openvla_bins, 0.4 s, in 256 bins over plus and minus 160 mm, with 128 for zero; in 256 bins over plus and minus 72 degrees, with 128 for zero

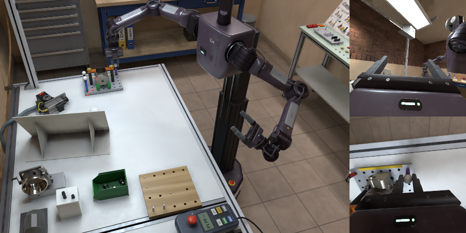R -397 -344 2189, -4 76 65, 95 -17 25, 23. L 287 20 1467, -71 -70 -10, 46 -57 68, 110. Base. Camera 1282, 3 -76 -65

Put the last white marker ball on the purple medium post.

128 131 129 128 128 128 28 128 129 128 128 128 128 255 128 128 128
